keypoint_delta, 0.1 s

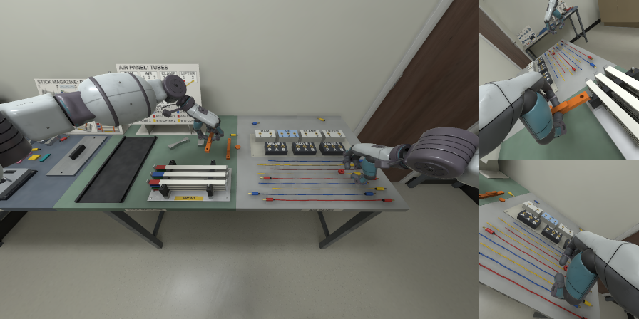R 401 464 351, 0 100 0, -1 0 100, 11, tips 24 36 133, 26 80 135, 9 54 92. L -131 483 559, 1 100 1, -100 1 5, 4, tips 24 -40 133, 27 -73 135, 9 -55 79. Base. Head 0 48. Camera 1435, 0 74 67, 100 0 0

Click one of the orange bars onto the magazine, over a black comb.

R500501500500499495500499504t500500500i500500500m500500500 L504490441505500498496499499t501494498i501507497m500501501 B500500500 E500500
